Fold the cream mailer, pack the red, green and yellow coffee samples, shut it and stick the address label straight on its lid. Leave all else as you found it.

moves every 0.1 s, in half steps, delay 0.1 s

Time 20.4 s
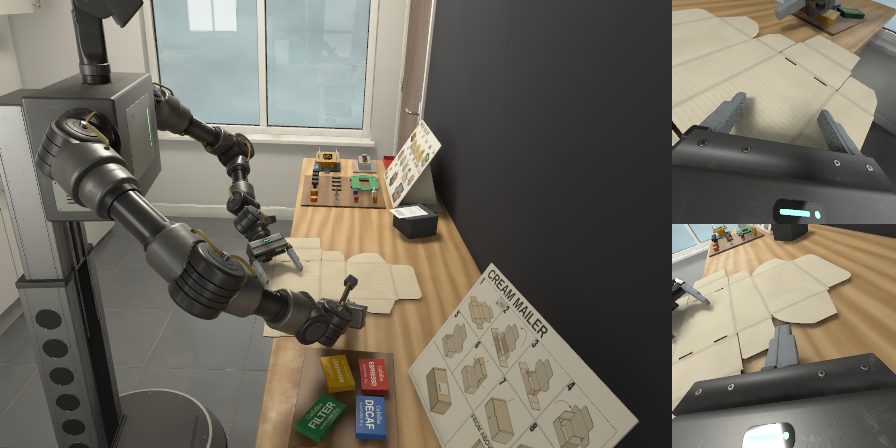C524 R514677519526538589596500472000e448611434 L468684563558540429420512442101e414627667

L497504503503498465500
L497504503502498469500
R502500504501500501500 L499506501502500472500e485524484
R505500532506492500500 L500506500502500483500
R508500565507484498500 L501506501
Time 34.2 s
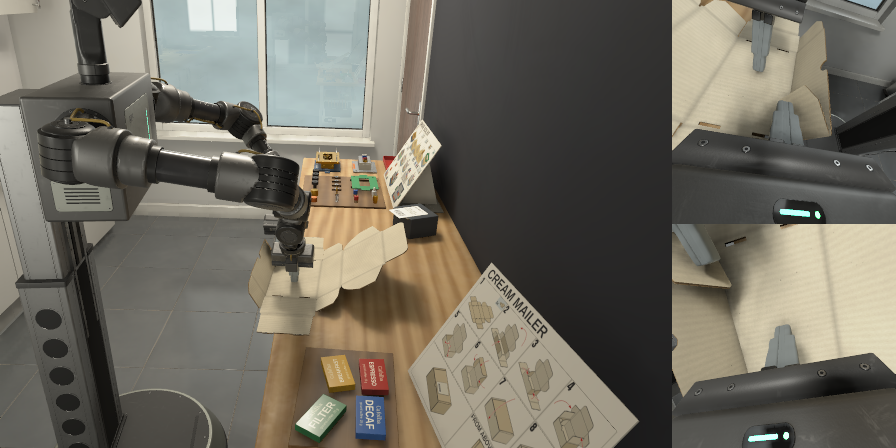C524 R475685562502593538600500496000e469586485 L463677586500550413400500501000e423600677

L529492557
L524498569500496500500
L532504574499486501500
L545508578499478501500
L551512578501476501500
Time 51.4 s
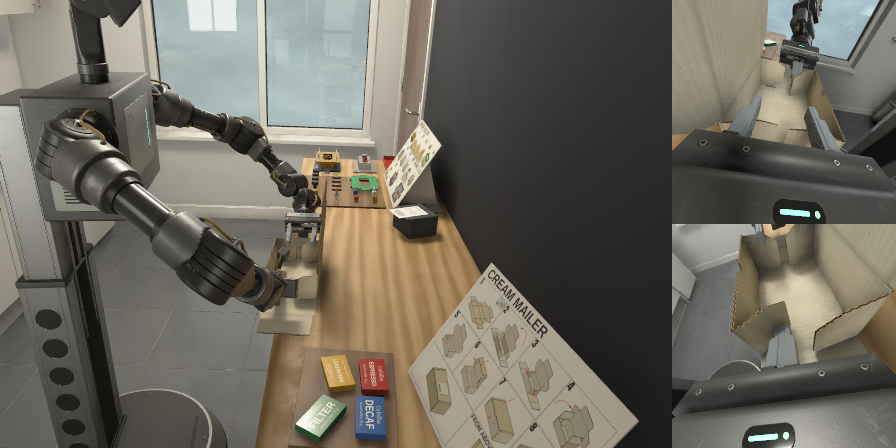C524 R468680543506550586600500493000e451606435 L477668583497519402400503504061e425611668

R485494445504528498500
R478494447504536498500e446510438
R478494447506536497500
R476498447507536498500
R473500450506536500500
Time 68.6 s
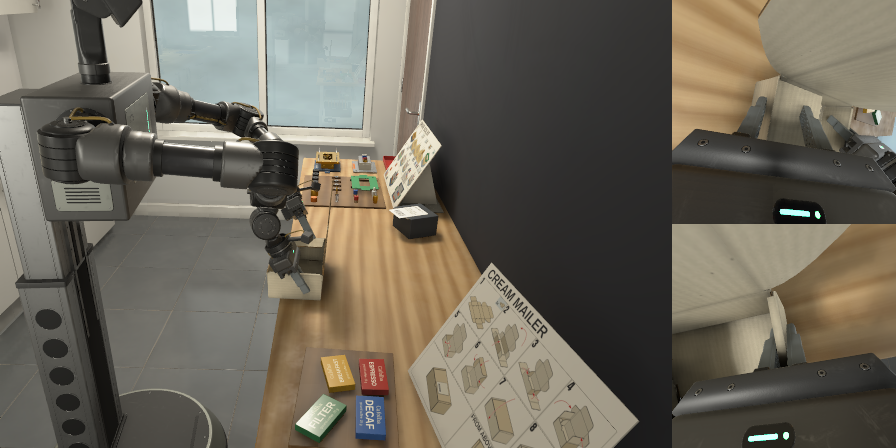C524 R485680539550587499498500400009e469582496 L487669589549577460497455411047e426600673

L503528497527500501495
L503526500527500501500
L501526499527500501497
L500528500527500501500
L500526500524500501500
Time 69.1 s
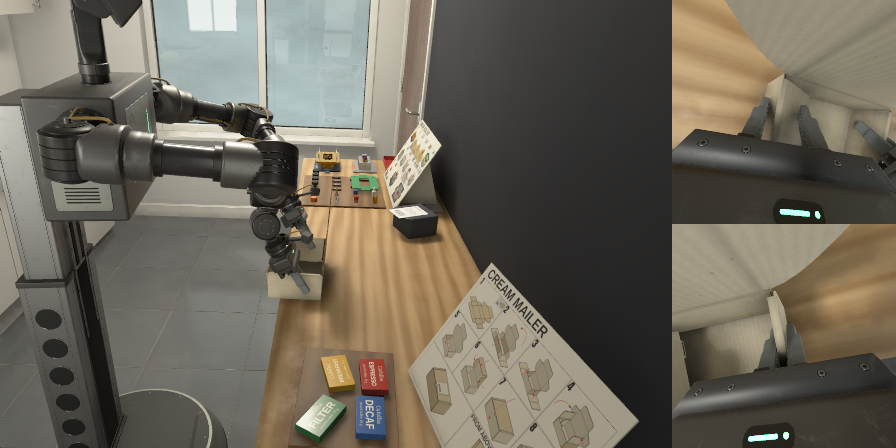C524 R485680539550587499498500400009e469582496 L487674589550584480497479402041e436598662

L500518500516500501500
L501508501507500501500
hold
L501504501
L501506501503502500497
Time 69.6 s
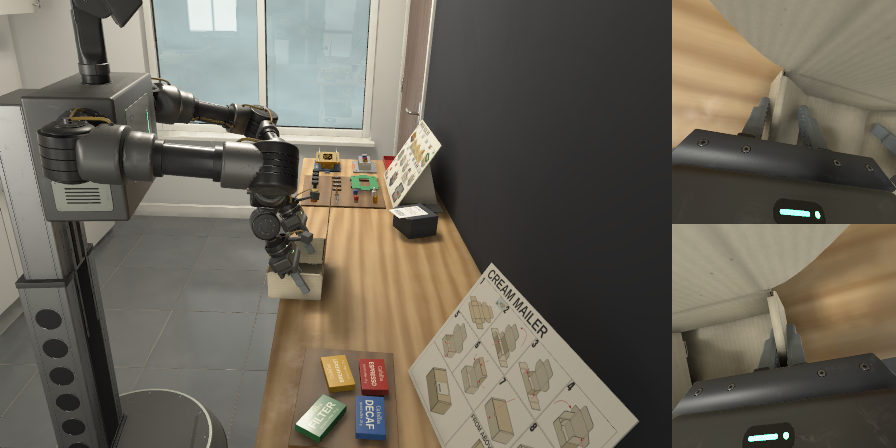C524 R485680539550587499498500400009e469582495 L487676589550586487497486401041e439598658

L500510506516500501500
L500514508530500500505
L500514508537500499509
L500512511537498499486e542478417
L502508516
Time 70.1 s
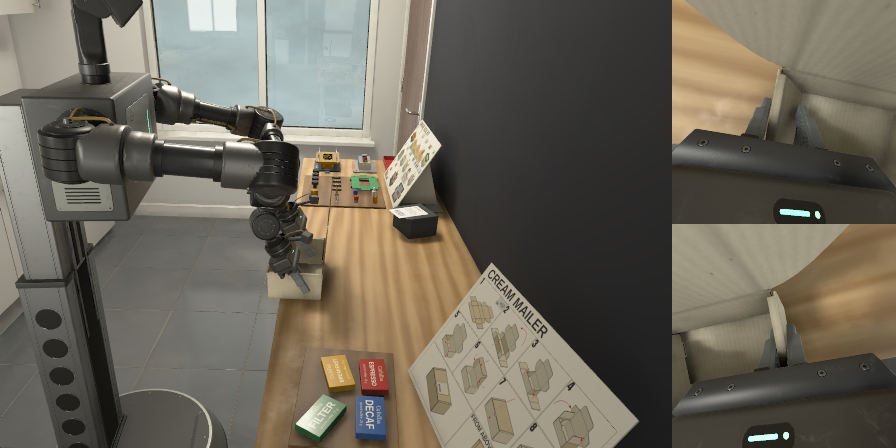C524 R485680540550587499498500400009e469582495 L487678591551586504496507400036e444597648

L502506518
hold
hold
L502506507504500501490
L503506506504500501490
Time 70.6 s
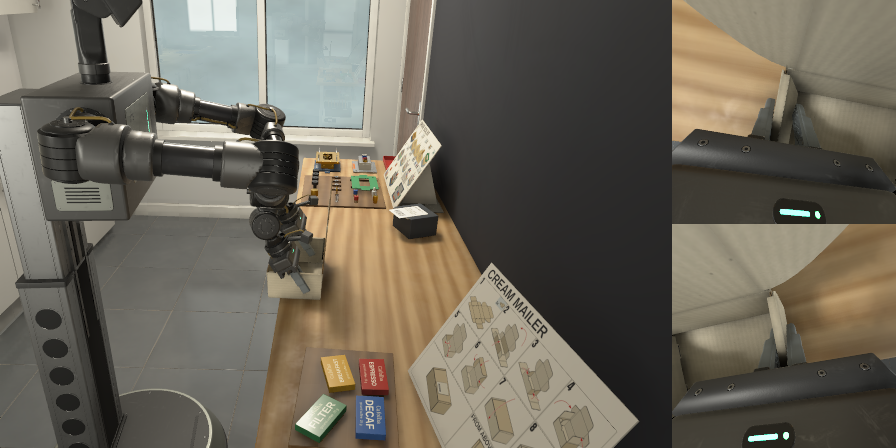C524 R485680540550586499499500400009e469582496 L487678593551586507497510401025e446595645

L503506506504498501490
L503506506507498501490
L502506504507498501490
L503506503507498501490
L503506503507498501490
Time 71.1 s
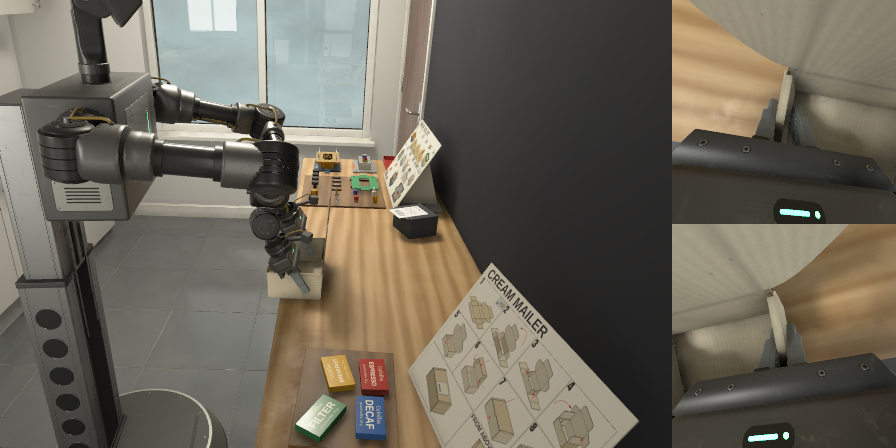C524 R485680540550586500499500400009e469582496 L486678593551586506497509400020e446595646

hold
L503506500501498501491
L503506497493498502491
L501506496486498500492
L503506494480500501494
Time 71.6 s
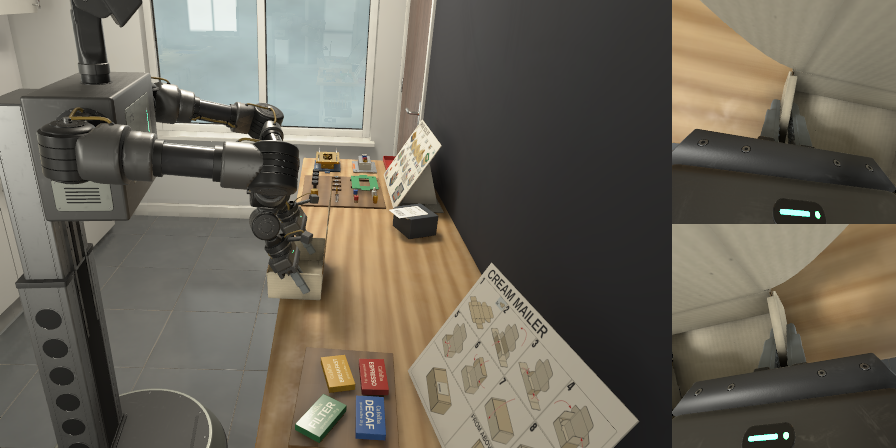C524 R485680539550586499499500400009e469582495 L487678593551586500497502400010e443595651

L501504499493500502495
L502504507510500501495
L502504513518500501495
L502504518521500501500
L501504520521500501500
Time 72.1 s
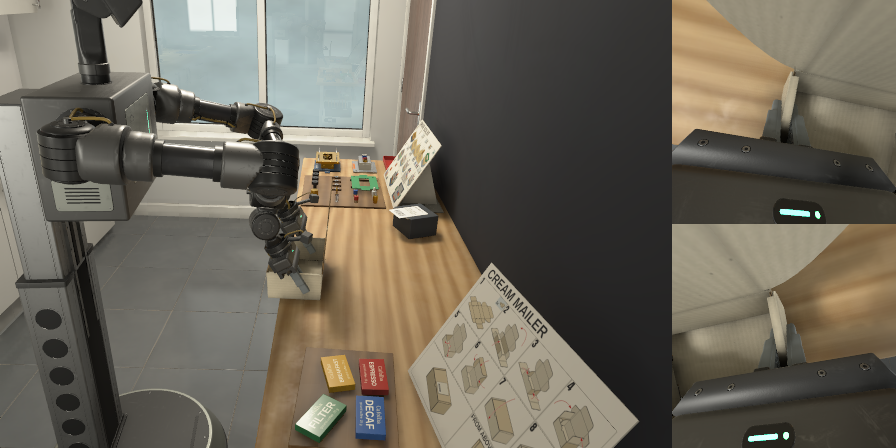C524 R485680540550586500498501400009e469582496 L487678594551586503497505400010e444595650

L503506517
hold
hold
L503518508509496503500
L503528506507496501500
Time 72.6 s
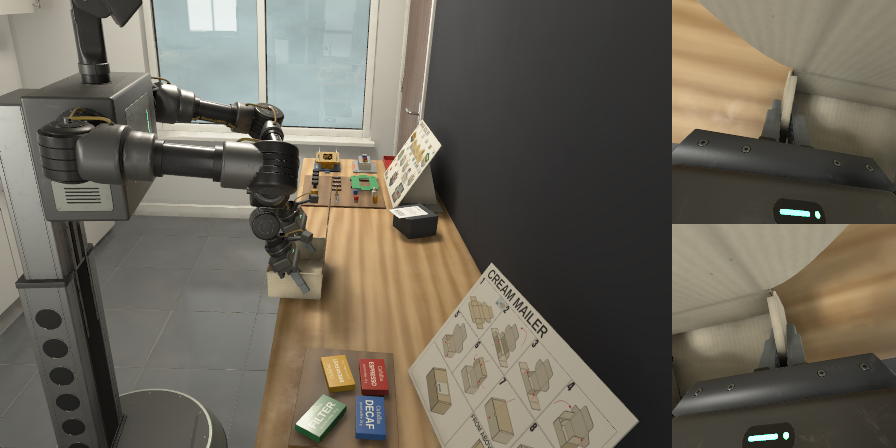C524 R485680540550586499498500400009e469582496 L487679594551586505497508400012e445595648

L503536506507498501509
L503544506507498501510
L503548506506498503500
L507532498501498499500
L508534494497498494500
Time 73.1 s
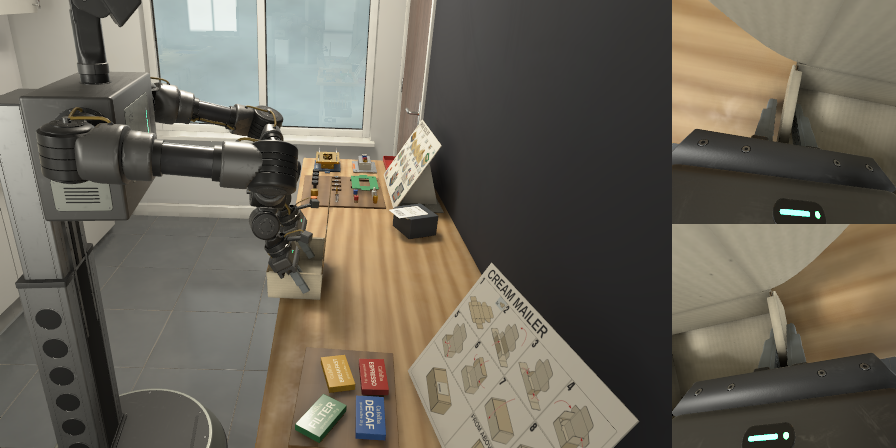C524 R485680540550586499498500400009e469582496 L486682595547588506496509400022e445597647

L510536490493498493500
L511536491
L512534493498498487497
hold
hold
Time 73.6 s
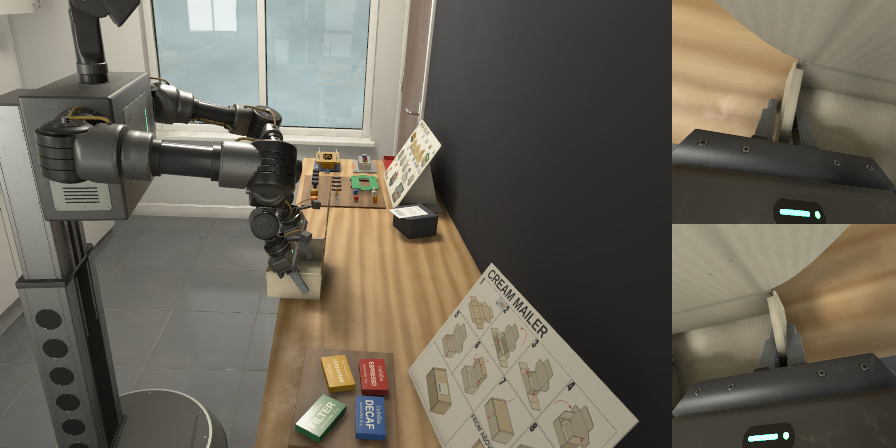C524 R484680540550586499498500400009e469582496 L485683594545589502496505400022e444597649

hold
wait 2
L513504495495496485500
L510482495490496485500
L508478497
L504486498
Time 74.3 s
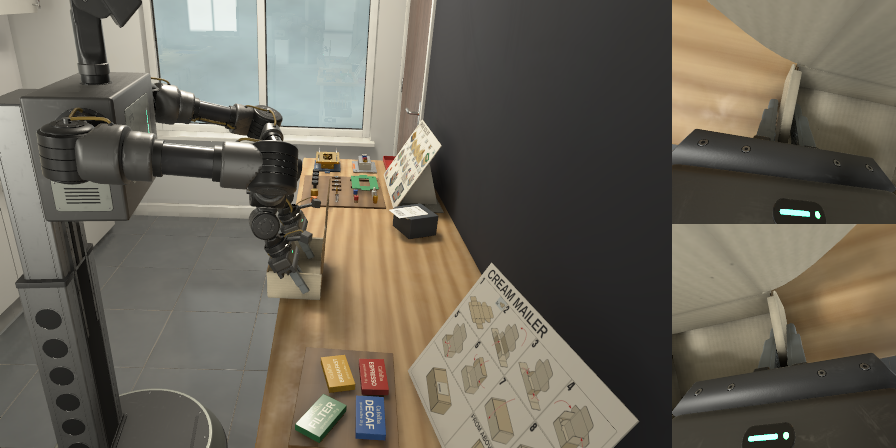C524 R485680540550587500499500400009e469582495 L486681593547588499497501400019e443597652

hold
R501504499 L501500501
L501502501
hold
L501500499
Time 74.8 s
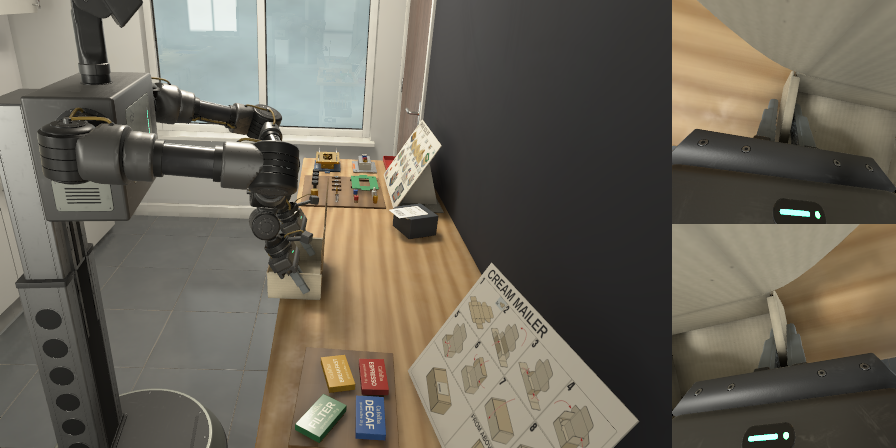C524 R485680540550587500499500400009e469582495 L486680594550586499497500400019e442597652

L501500499500500500482
hold
hold
hold
hold
hold
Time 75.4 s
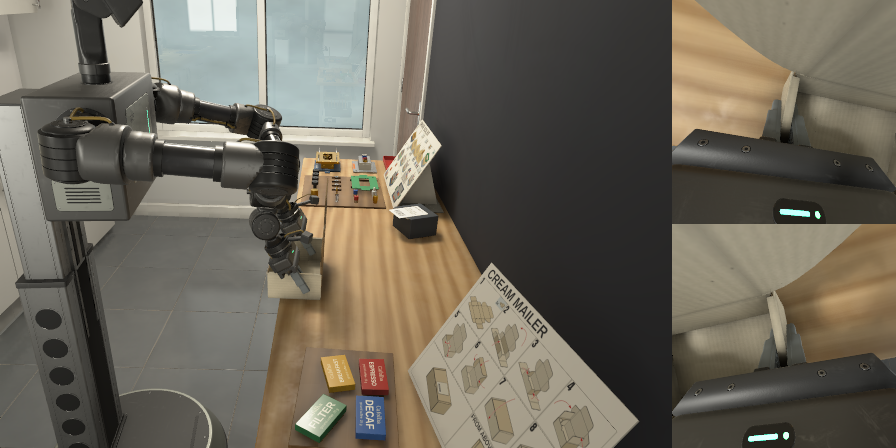C524 R485680540550586500499500400009e469582495 L487680594550586499498500400009e442597652

hold
hold
L499502499
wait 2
R503504500500500500513
R504502501500502500521
hold
R500492503500502500500
R482462502500502497500e498468520
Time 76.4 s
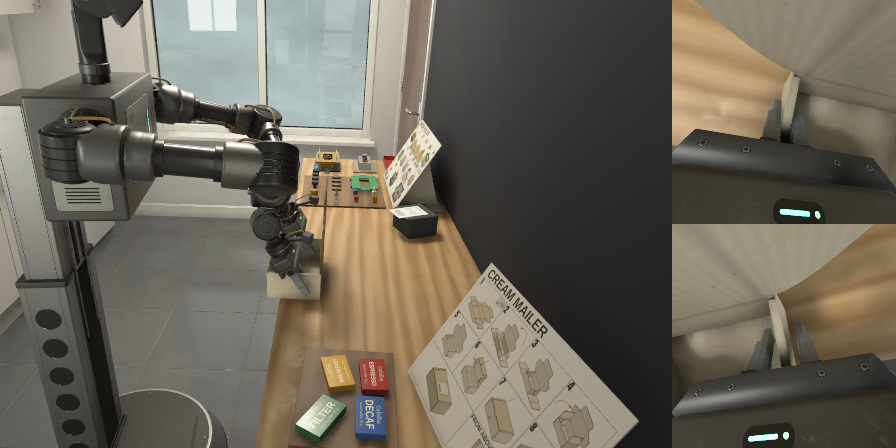C524 R485680540550587499498500400030e469582496 L486680593550586499498500400009e442597652

R463432501500502494500e493436540 L500500500
R460428498500500494500e494422547 L500490500
R466442495e490426540 L499478501
R470450491e486430539 L484470502500494500500
R473454485500498500514e488440522 L469468504499490501500e508474494
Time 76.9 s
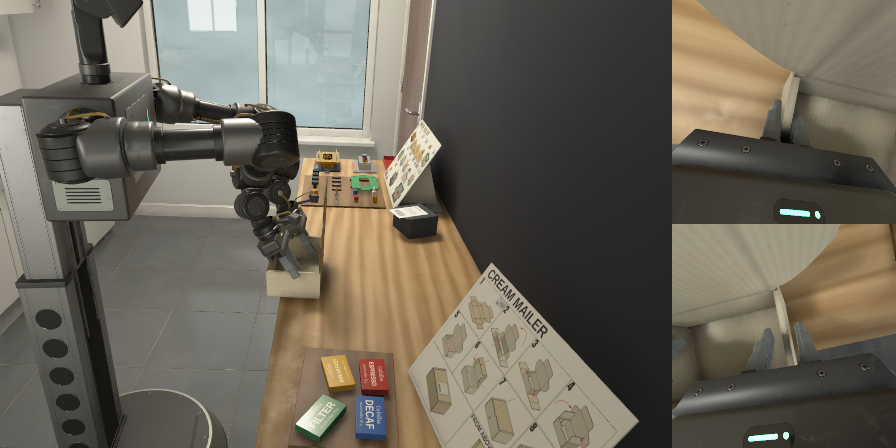C524 R477665540553585499497501400030e467563506 L486677594550586499498501400009e443594652

R480450465500490500500e499448475 L462466503500488500500e518460484
R494446442499480501528 L462464503500486500500e523448475
R499448428499474501500 L462466503500486500500e523442470
R502452422500472500515 L463468501501488501500e523442467
R499456422500474500500 L477480504501492501500e513466480
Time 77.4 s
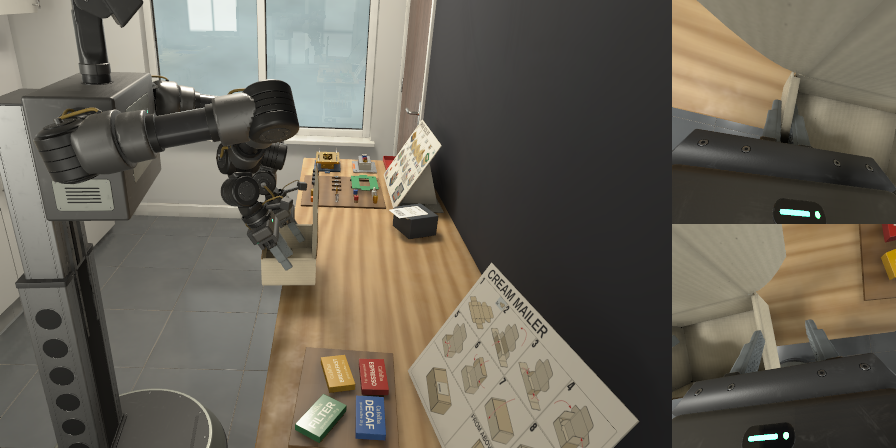C524 R474653529552585505510500400058e468552493 L477669595550586504508500400009e447585648

R499458422500474500504 Le504490493
R499464422500474500500
R500470418500474500500 L500500500
R501478414500474500500
R500484418500474500500
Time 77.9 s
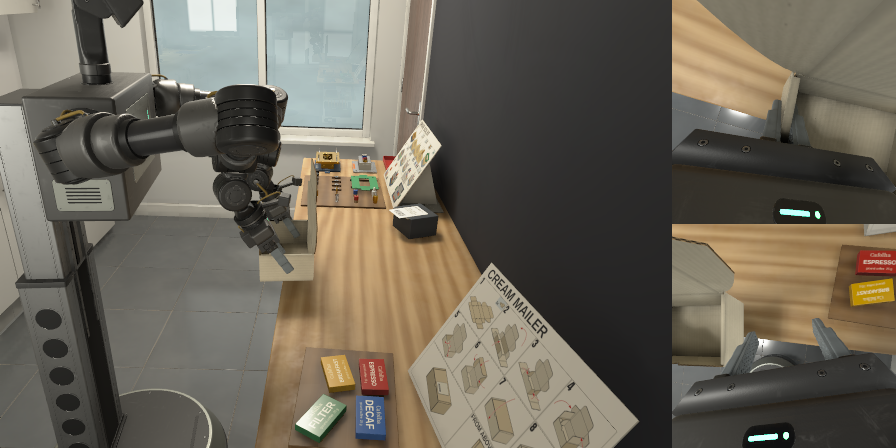C524 R474642506549585519536500407076e457551438 L474667595550587506512500401009e449580645

R498492449500482500500
R498496482
R500498503500500500500
hold
hold
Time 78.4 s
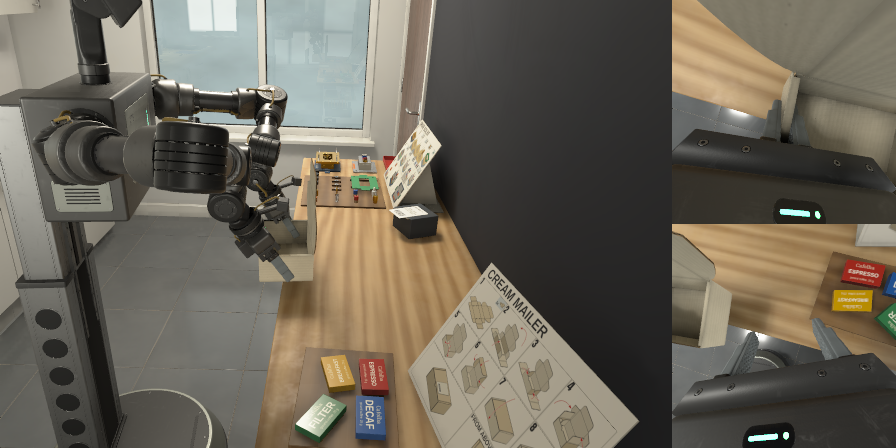C524 R473640496547585524545500411076e449555424 L474666595550587506512501401009e449580645

hold
hold
R499500499 L499498499
R496500499
L499498499
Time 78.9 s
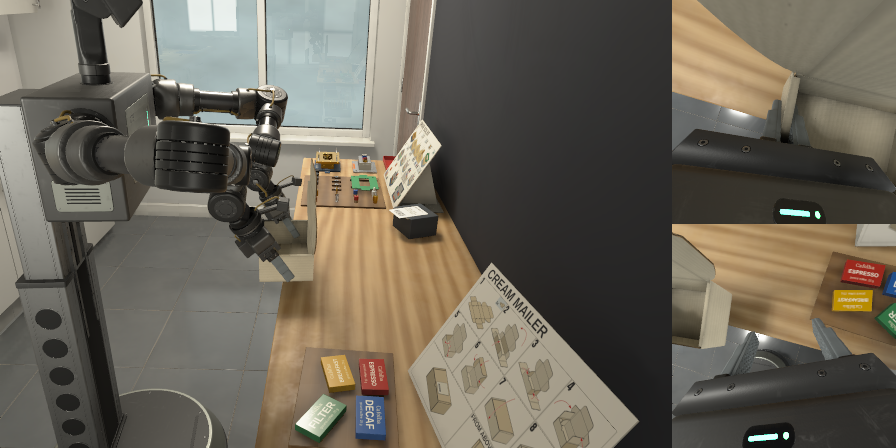C524 R473640496547585524545500411076e448555424 L474666595550587506512500401009e449580644

R497500497
hold
hold
hold
B504500500
